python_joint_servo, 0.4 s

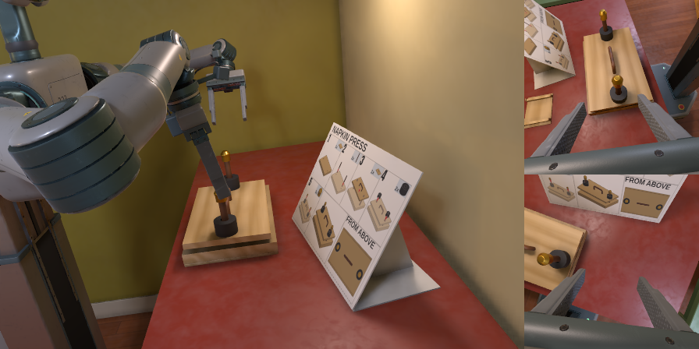R joints 91 52 -75 139 92 -96 74, 455 -210 268, 19 6 -98, 22 -98 -2, 91. L joints 61 82 -55 114 124 -78 -63, 452 353 263, -3 -64 -77, -100 4 0, 90. Torso joints 749. Base. Camera 557 -965 565, -2 93 -36, 99 -3 -14
right.servo_j([1.588, 0.902, -1.307, 2.418, 1.600, -1.674, 1.296])
right.gripper.move(0.091)
left.servo_j([1.062, 1.437, -0.952, 1.997, 2.169, -1.366, -1.100])
left.gripper.move(0.090)
torso.move(0.749)
base.move(0.000, 0.000, 0.000)

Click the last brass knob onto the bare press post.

right.servo_j([1.552, 1.047, -1.271, 2.436, 1.570, -1.612, 0.963])
left.servo_j([1.051, 1.470, -0.939, 1.874, 2.184, -1.473, -1.240])
